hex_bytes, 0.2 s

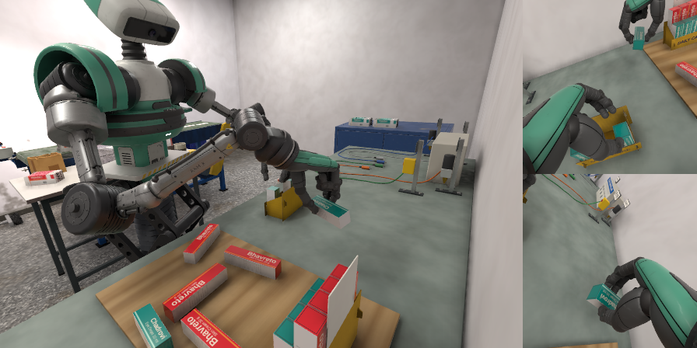R 112 236 467, 27 96 -6, 84 -20 50, 24, tips 15 28 124, 23 67 125, 7 67 125, -10 42 56, -22 42 51. L 27 258 695, -12 94 -31, -85 7 52, 39, tips 15 -20 125, 24 -74 125, 6 -74 125, -10 -42 57, -21 -40 52. Base. Camera 376, -2 33 94, 100 5 0

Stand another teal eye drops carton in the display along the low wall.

A1D8F27196DE7D8A88E708008008008008008008008008008008008008008008007CD7C4678804A325BD82F80080080080080080080080080080180482580080081A800800800
